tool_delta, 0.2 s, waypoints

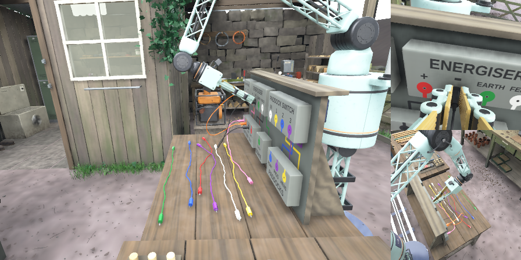R 237 194 1024, 87 50 -1, -1 0 -100, 13. Camera 494, -1 32 95, 100 4 0

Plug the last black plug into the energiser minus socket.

R499500499500500500510
